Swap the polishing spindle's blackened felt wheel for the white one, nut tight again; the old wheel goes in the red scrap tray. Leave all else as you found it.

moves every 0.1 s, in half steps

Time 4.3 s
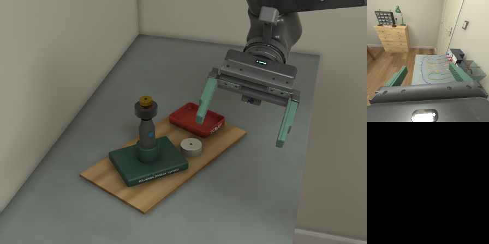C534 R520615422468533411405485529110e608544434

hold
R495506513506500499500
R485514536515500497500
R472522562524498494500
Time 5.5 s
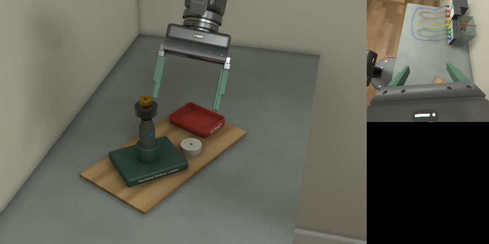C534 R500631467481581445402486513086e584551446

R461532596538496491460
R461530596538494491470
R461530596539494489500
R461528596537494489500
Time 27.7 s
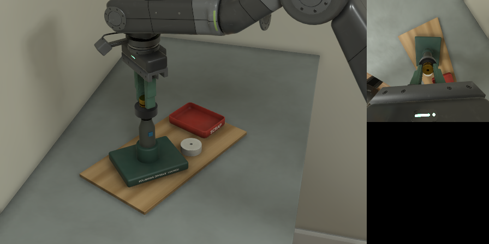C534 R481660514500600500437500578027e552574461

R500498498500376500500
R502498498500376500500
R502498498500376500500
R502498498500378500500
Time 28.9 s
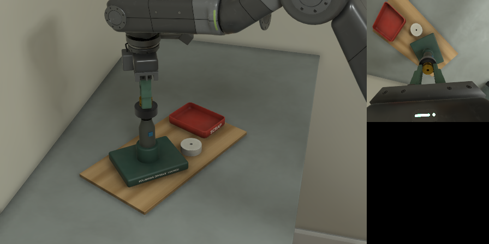C534 R481660514500600500524500403027e552574461

R502498498500378500500
R502498498500376500500
R500498498500376500500
R500498498500378500500
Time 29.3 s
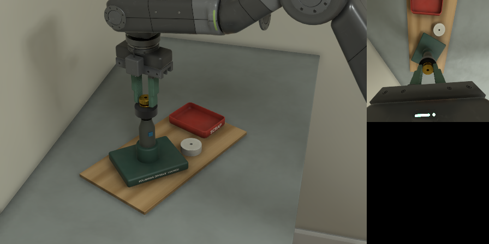C534 R481660514500600500591500459027e552574461

R500498498500378500500
R502498498500376500500
R502498498500376500500
R502498498500378500500
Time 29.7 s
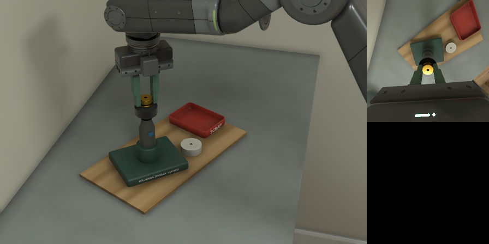C534 R481660514500600500589500546027e552574461

R502498498500386500510
R502498498500424500508
R502498498500476500500
R502498498500542500500
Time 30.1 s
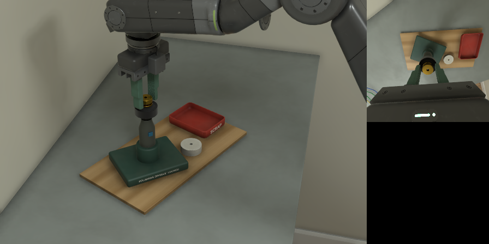C534 R481660514500600500565500576035e552574461

R500498498500594500500
R500498498500618500500
R502498498500622500500
R502498498500624500500
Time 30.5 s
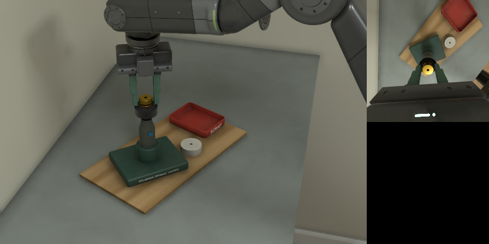C534 R481660514500600500600500502035e552574461

R502498498500624500500
R502498498502622500500
R502498498502622500500
R500498498500622500500
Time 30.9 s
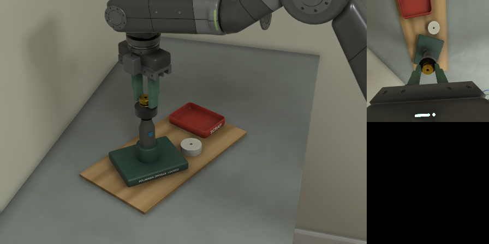C534 R481660514500600500572500431035e552574461

R500498498500624500500
R502498498500624500500
R502498498500622500500
R502498498500622500500
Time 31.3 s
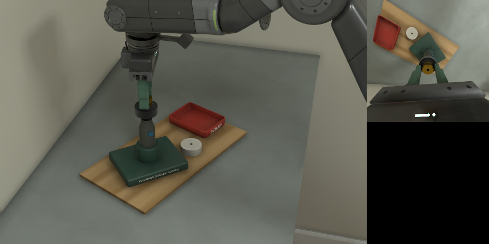C534 R481660514500600500480500402035e552574461

R502498498500624500500
R502498498500624500500
R500498498500622500500
R500498498500622500500
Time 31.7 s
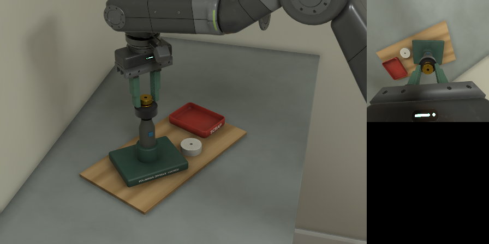C534 R481660514501600500411500455035e552574461

R502498498500622500500
R502498498500624500500
R502498498502624500500
R500500498502622500500
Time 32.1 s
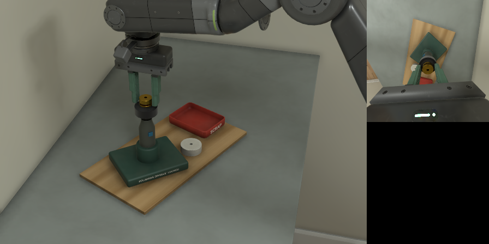C534 R481660514501600500405501532035e552574461

R500498498500622502500
R502498498500622502500
R502498498500624500500
R502498498500624500500
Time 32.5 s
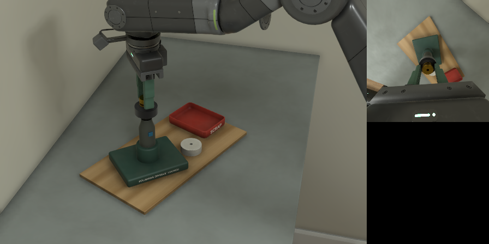C534 R481660514500600500477500597035e552574461

R502498498500614500465
R502498498500574500500
R502498498500532500500
hold
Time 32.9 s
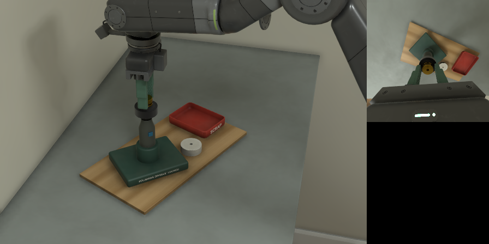C534 R481660514500600500522500598035e552574461

hold
hold
hold
hold
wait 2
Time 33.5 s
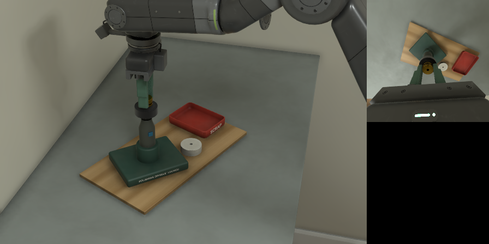C534 R481660514500600500522500598027e552574461

R500498498500450500500
R500498498502400500500
R500498498502380500500
R500498498500378500500
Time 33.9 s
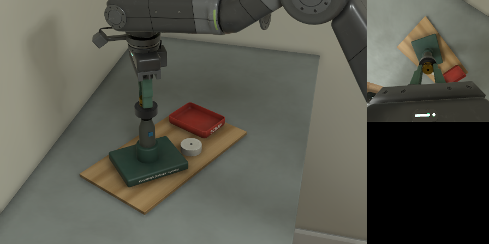C534 R481660514500600500466500594027e552574461

R502498498500376500500
R502498498500376500500
R502498498500378500500
R502498498500378500500
